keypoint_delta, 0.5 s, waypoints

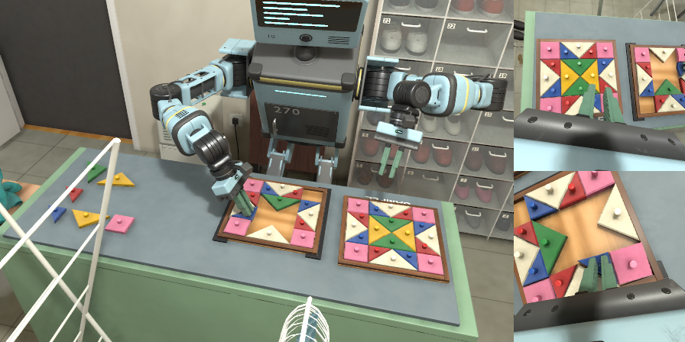R -17 811 901, 46 87 -19, -38 0 -93, 8. L 345 683 909, -26 83 -50, -89 -1 46, 15. Base. Camera 858, 1 60 80, 100 -1 0

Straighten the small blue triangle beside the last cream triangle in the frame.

R500501500498500496502500504 L500500500 B500500500
